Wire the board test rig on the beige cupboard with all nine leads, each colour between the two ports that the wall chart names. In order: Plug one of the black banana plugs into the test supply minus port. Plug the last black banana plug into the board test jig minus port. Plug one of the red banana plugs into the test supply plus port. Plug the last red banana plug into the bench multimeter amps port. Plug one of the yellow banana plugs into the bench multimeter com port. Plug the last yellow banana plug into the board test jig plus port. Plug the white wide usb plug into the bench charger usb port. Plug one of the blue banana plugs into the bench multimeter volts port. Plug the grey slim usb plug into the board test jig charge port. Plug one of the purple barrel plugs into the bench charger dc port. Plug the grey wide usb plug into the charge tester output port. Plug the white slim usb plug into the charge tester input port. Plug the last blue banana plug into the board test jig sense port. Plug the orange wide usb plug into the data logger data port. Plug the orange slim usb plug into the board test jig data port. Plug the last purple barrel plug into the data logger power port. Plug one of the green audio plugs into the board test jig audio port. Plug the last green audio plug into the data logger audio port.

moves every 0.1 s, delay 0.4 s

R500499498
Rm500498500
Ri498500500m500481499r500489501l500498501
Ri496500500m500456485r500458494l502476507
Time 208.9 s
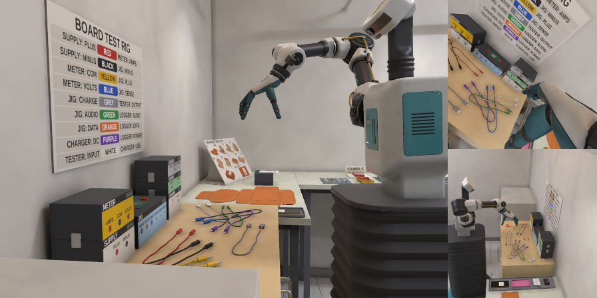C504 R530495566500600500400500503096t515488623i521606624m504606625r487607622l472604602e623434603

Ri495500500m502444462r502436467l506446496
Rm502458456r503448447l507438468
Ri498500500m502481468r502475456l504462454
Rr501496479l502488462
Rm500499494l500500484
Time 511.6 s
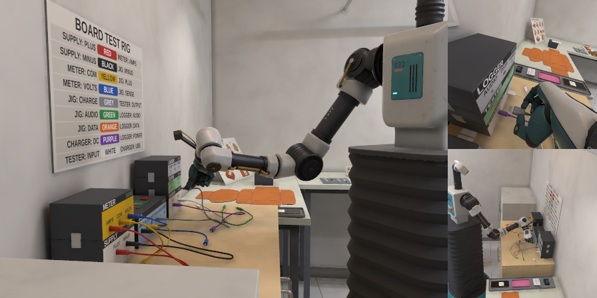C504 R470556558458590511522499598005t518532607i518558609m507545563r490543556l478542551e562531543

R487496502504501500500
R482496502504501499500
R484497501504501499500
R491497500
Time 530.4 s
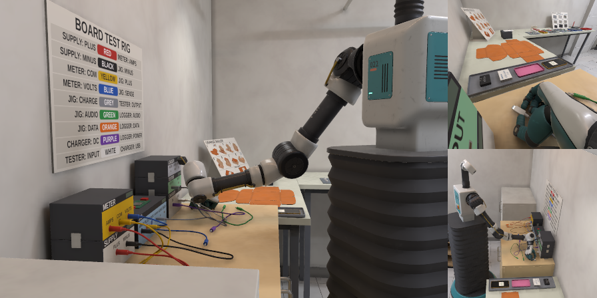C504 R476580593463582543576499565004t518531606i519558608m506543574r490540566l479539559e551530545

Rm500500497
Rt501509496m500500497r500500497l500500498
Ri500490495m500500497l500500498
R500502499
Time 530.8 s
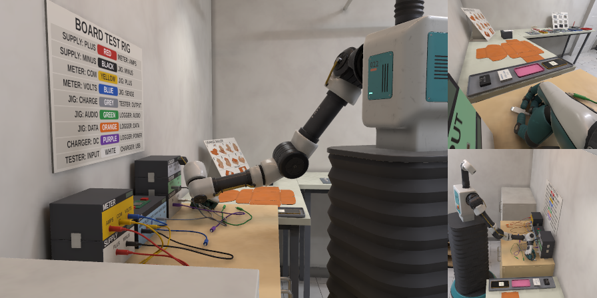C504 R476580593463582543576499565001t518534606i520557608m506543571r490540563l479539556e552530545

R500499499m500500497r500501497l500501498
R501495499
R502491499
R503487499t501508496i502491495m500501498r500501499l500501499
R504483498t500506498i501493497l500501499
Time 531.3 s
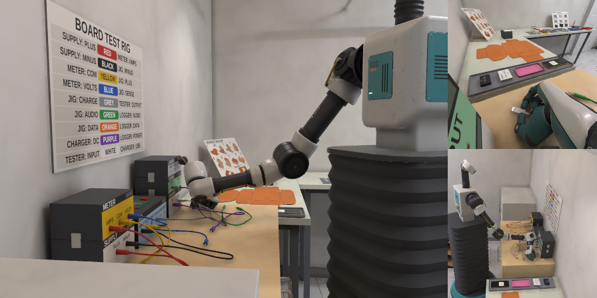C504 R476580593463582543576500565001t518534606i519557608m506543566r490540559l479540553e552530545

R505481498500499501500t500505498i501494497m500501499r499502499
R505483498500494500500
R505488499500488500500
R504490498500481499500
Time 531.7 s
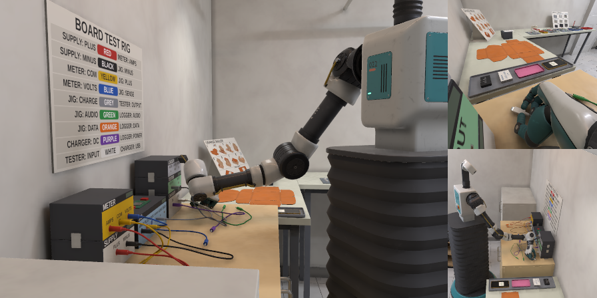C504 R476578593463582543576500565001t518534606i518557609m506544564r490541557l479541552e553530546

R504489498500476500500
R505486496500473499500
R505482495500474500500
R500474487500477499500
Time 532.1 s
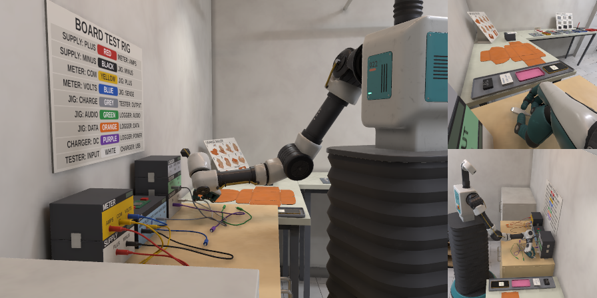C504 R477573593460582541571500570002t517534606i518557609m506545563r490542556l478542551e558532549

R494468480500482500500
R488468476500484500500
R485475478501486501500
R486483483501488501500
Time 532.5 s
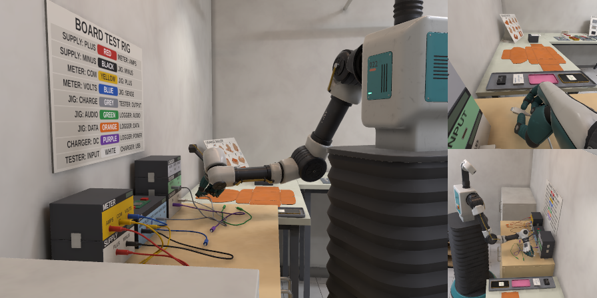C504 R478568591450583526545500589002t517534606i518557609m506545563r490543556l478542551e571534559

R491490489501491501500
R496494495500494501500
hold
hold
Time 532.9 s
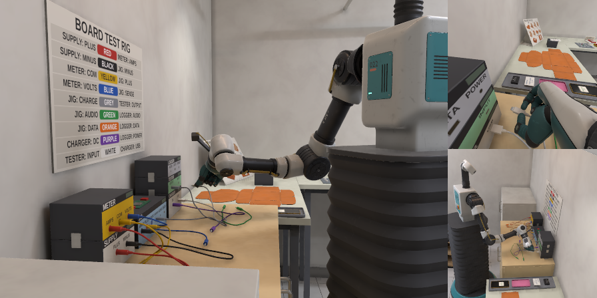C504 R475558583445583514524499597002t517534606i518557609m506545563r490543556l478542551e573534561

hold
R494498500501498499500
R487498501502496498500
R483498502502495497500
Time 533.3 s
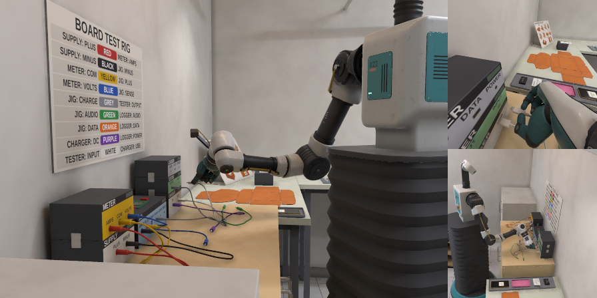C504 R472555581443582509515499599002t517534606i518557609m506545563r490543556l478542551e573534562

R485498502502495497500
R490498501
hold
hold
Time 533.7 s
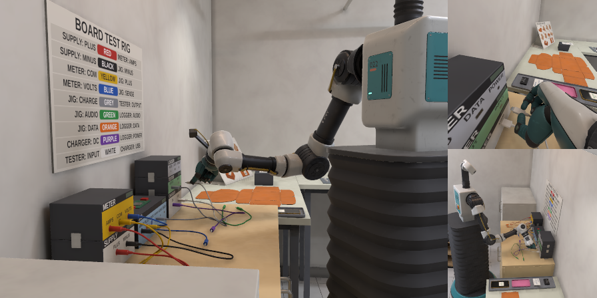C504 R470555581444582509513498599002t517534606i518557609m506545563r490543556l478542551e572533561

hold
hold
R501498499
hold
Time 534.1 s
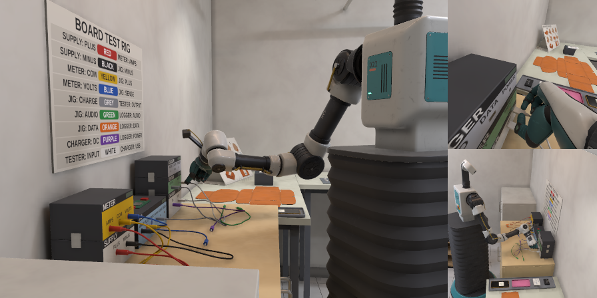C504 R465555582446584508508496600002t517534606i518557609m506545563r490543556l478542551e568533560

hold
R499499499m500500501r500500501l500500501
R498499499t501509496i502491495
R497499499t501510495i502490494
R498498500m500500499r500501499l500500499
R497498499
R497497499500500499500
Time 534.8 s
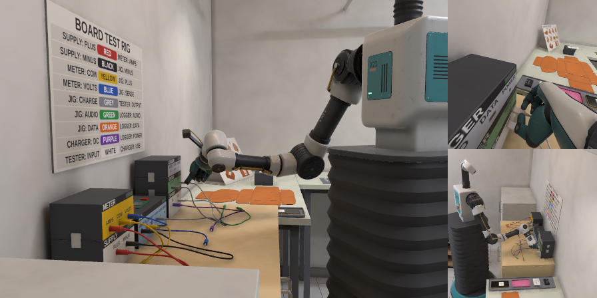C504 R465555582446584508508496600002t517534606i518557609m506545563r490542557l478542552e568533560

R496496499499500492500t502512494i503488493
R496495499499500488500t502514492i503486491
R496497499500500496500t503516491i503485490
R498501498501500509500t503518490i502483489
